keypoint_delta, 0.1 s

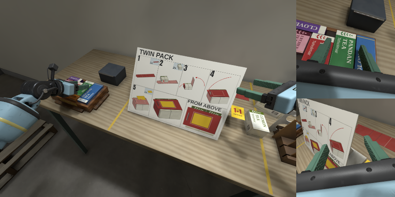R 335 292 336, -44 37 82, 88 0 48, 79. L -343 445 528, 31 54 78, 93 -1 -37, 62. Base. Head 0 46. Camera 527, 0 72 70, 100 0 0

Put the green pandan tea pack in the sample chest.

R500500500 L495468485504501498494501502 B500500500 E499500
